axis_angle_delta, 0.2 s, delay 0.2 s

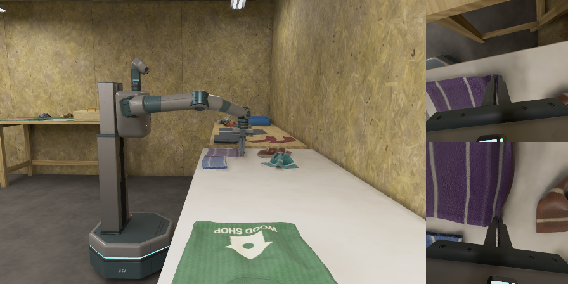R 751 -135 818, -4 0 -100, 100 -8 -4, 4. L 765 96 818, -3 1 -100, 100 -7 -3, 6. Base. Camera 586 -2059 1206, -1 99 -16, 100 1 0

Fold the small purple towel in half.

right position: -2.8 0.3 4.5; rotation: -0.06 -1.00 0.01 8.4; gripper: 0.4
left position: -2.8 0.4 4.5; rotation: -0.11 -0.99 -0.06 8.4; gripper: 0.2
base: 0.0 0.0 0.0
